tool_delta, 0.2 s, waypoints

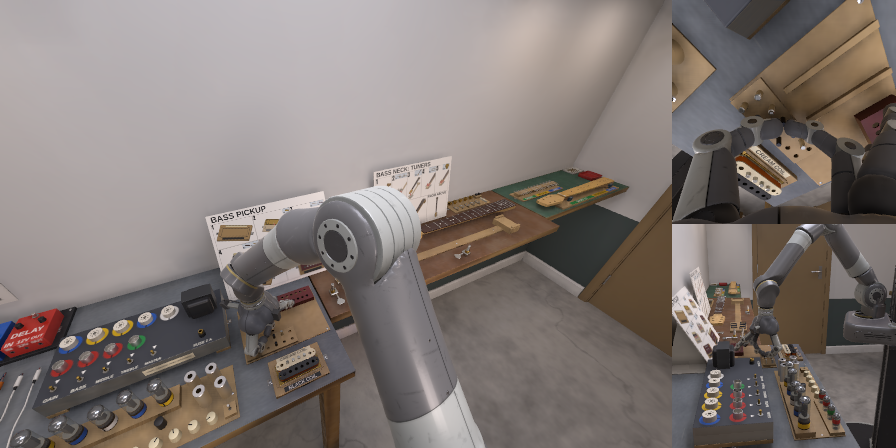R -206 722 432, 1 100 3, 26 -3 97, 0, tips 0 -14 158, 30 125 157, 0 10 161, -30 125 157. Base. Camera 744, 0 58 81, 100 0 0

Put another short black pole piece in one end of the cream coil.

R500500501500500500499t500501498i500499501m500498498r500499501 B500500500
